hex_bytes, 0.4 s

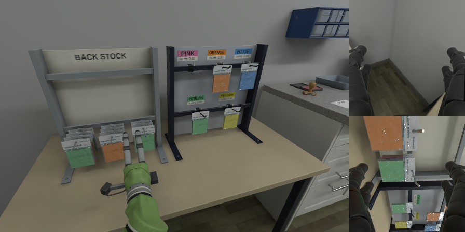R -130 358 431, -28 -1 96, 0 -100 0, 126, tips 18 -72 147, 18 71 147, -18 71 147, -18 -71 147. L -609 139 150, -87 20 44, 40 -21 89, 126, tips 18 74 147, 18 -74 147, -18 -74 147, -18 74 147. Base. Head -5 27. Camera 510, 0 46 89, 100 0 0

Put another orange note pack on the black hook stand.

AFB6B67F1800800800000800800800800800800800800800800800800800800800800800800000800800800800800800800800800800800800800800800800800
